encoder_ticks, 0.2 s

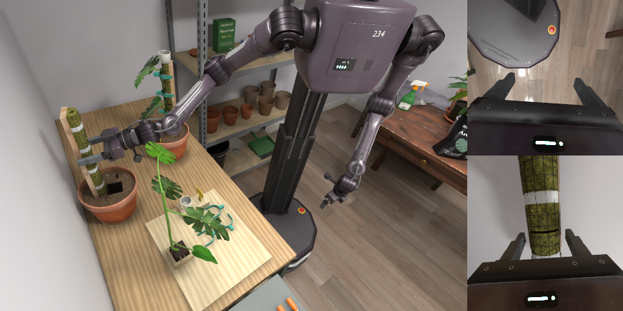R joints -36 38 33 76 30 -22 55, 251 -850 1098, 29 -94 -16, 96 29 -1, 74. L joints -16 10 -28 60 -8 -57 63, 141 168 666, -27 9 -96, -44 88 20, 110. Torso joints 939. Base. Camera 870 -473 1665, -72 12 -68, 9 99 8
1641,2480,2429,2915,2385,1801,2679,74,1866,2161,1724,2735,1962,1397,2770,110,939,0,0,2048

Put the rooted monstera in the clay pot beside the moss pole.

1590,2454,2430,2991,2418,1776,2669,74,1866,2162,1724,2734,1962,1398,2770,110,939,0,0,2048
